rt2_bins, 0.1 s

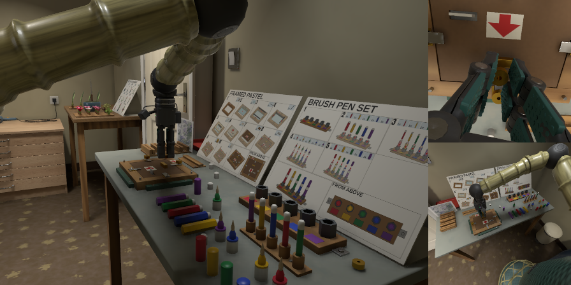R 680 23 876, 0 0 -100, 40 91 0, 16. Camera 160 -872 1124, 61 76 -21, 78 -62 2

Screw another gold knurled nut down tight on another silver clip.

0 116 131 128 129 128 171 255
